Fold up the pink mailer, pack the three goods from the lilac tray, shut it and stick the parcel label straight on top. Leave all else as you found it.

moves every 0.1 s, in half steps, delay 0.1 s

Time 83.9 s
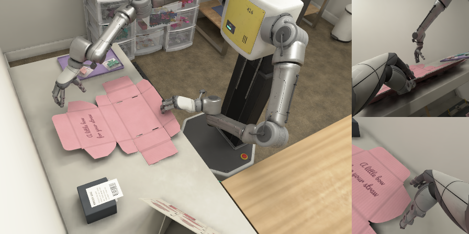C549 R412758488512599498427507432104t509490633i525611635m506612636r489613632e482683571 L515765493425565510565571527000t517459633i524445634m507444634r488444631e619723429

R530500522e483490547 Lt498470486i498509496
R539452527497502501500 Lt498470486
R543426528494500498500 Lt497470485
R544420526493498495500 Lt497470485
R547422528493498495500 Lt497470486
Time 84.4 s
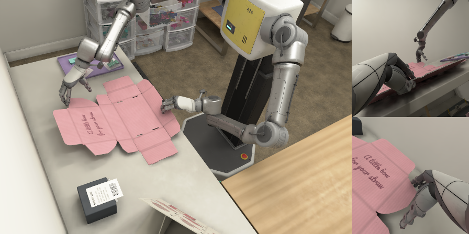C549 R419752493511599495426505433104t509490633i524615634m506612636r489613632e475675590 L515765493425565510565571527000t517459633i525445634m507444634r489444631e619723429

R554430532493498495500i502495502 Lt497470486
R562438535494498494500e494464570 Lt497470486
R569448540494498494500i502493503e497468567 Lt497470486
R574458542494496494500i502490504 Lt497470486
R577468545494496494500i502489504 Lt497470486
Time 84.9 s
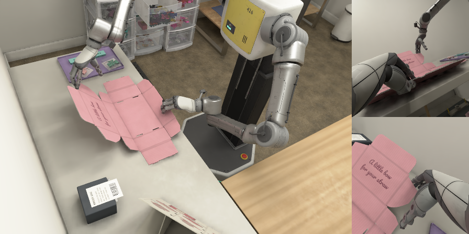C549 R434734502513598488426501433104t509490633i524618633m506612636r489613632e474666611 L515765493425565510565571527000t517459633i525445634m507444634r489444631e619723429

R579476546494496494500i502490503 Lt497470486
R579488546496496492500i501491503 Lt497470486i498509497
R575500544498498493500i501491503 Lt497470486
R570506540496498494500e514504550 Lt497470486
R567512539495498496500i500497501e516508550 Lt497470486
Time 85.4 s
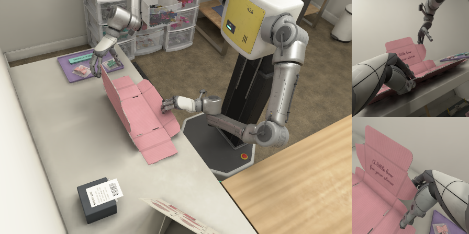C549 R453729513516597482427499432104t509490633i526608636m506612636r489613632e478666629 L515765493425565510565571527000t517459633i524445635m507444634r489444631e619723429

R565520537494498498500i500499500e517522542 Lt497470486
R562530535496498501500i500501500e518530538 Lt497470486
R556538533496500501500i499503499 Lt497470486
R553544530494500500500i499505499 Lt497470486
R549550528494500500500i499505499 Lt496470486
